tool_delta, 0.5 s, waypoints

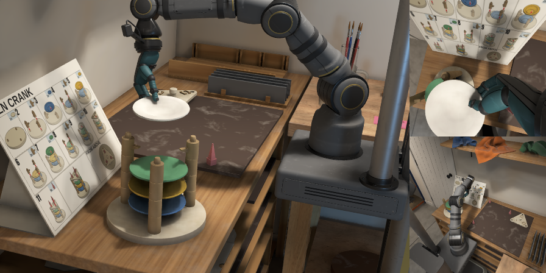R -86 488 1376, 47 55 -69, -42 83 37, 0, tips 14 34 104, 18 48 104, 5 44 105. Base. Camera 1589, 2 39 92, 100 -6 0

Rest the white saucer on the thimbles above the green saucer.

R539485574496533519500t496515493i500496499m499491495 B500500500
